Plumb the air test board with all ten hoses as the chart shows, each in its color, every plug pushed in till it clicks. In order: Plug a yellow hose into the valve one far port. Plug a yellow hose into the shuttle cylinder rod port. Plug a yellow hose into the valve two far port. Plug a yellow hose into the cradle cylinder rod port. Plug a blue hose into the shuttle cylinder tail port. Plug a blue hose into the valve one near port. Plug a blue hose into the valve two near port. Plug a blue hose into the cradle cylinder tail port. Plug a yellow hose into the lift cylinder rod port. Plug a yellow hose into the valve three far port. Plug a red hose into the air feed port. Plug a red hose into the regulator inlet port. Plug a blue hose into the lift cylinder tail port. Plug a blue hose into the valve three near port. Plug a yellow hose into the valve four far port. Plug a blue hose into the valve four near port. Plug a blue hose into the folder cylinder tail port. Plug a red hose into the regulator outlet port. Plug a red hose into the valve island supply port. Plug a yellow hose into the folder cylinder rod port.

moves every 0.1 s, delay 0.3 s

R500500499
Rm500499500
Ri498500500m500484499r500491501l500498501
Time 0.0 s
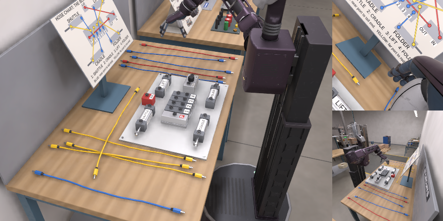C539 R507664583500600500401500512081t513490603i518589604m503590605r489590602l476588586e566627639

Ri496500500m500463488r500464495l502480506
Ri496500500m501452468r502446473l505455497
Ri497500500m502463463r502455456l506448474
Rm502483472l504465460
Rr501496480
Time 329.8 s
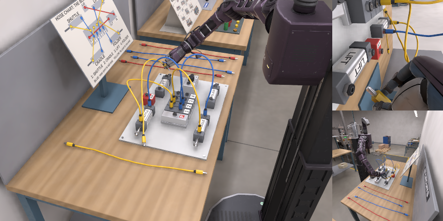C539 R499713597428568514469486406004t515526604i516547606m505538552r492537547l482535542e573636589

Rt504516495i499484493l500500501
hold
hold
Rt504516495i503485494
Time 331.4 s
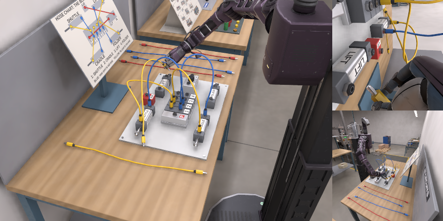C539 R499713597428568514469486406004t516526605i515547606m505538552r492537547l482535543e573636589

R494513499508501514500
R497508499505501509500
hold
R500499499
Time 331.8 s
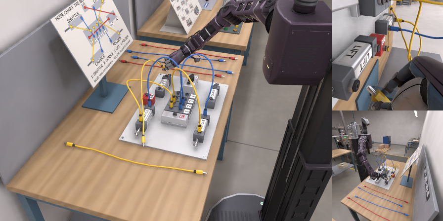C539 R496717597419555519471490405004t516526605i515547606m505538552r492537547l482535543e572644585

hold
hold
hold
hold
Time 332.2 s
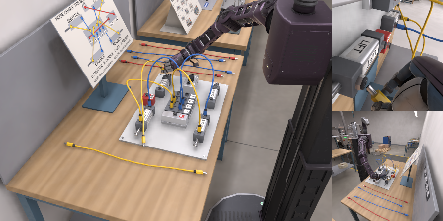C539 R496719597416550521471491405004t516526605i515547606m505538552r492537547l482535543e572646584

hold
hold
hold
hold
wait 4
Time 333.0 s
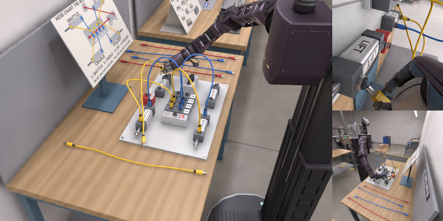C539 R496719597416550521471491405004t516526605i515547606m505538552r492537547l482535543e572646584

R499499497501500500500
R498499496
R498499497501500500500
hold
hold
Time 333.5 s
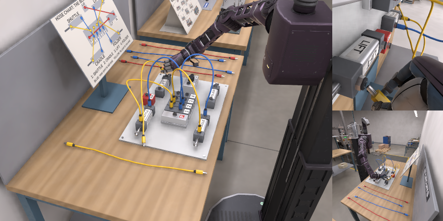C539 R495719597416550522471492405004t516526605i515547606m505538552r492537547l482535543e572646584

hold
hold
hold
hold
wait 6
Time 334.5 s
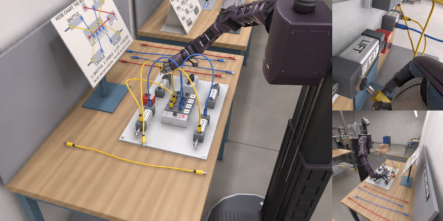C539 R495719597416550522471492405004t516526605i515547606m505538552r492537547l482535543e572646584

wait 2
Rt503516494i501484493
R501501498
R501502498
R502502498t501516495i502485494
R503503498
R505504498
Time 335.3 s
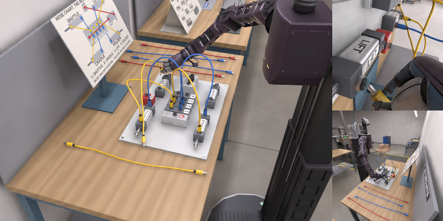C539 R495719597416550522471492405003t518526604i514547606m505538552r492537547l482535543e571646584

hold
R503501498
R502498498t499514495
R504497497
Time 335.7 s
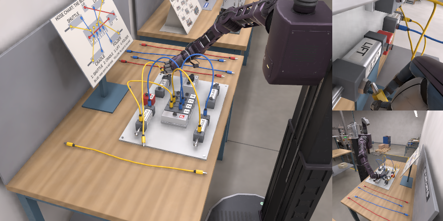C539 R496720596416550522471492405003t518527605i513547606m505538552r492537547l482535543e572647584

R505496497
R506496497
R506497497
R506499497
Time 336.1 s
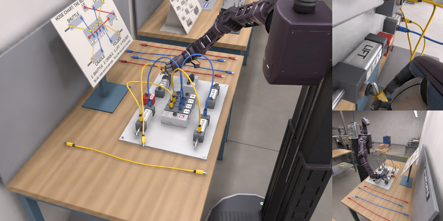C539 R497720596416550522471492405003t518527604i513547606m505538552r492537547l482535543e574645585

R504499498
Rt498515495
R501499499
hold
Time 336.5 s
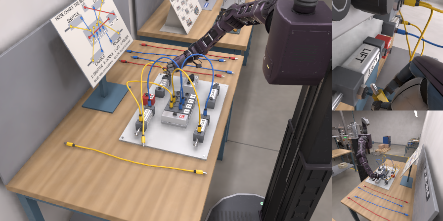C539 R500719595416550522471493405003t517527604i513547606m505538552r492537547l482535543e575644586

hold
hold
hold
hold
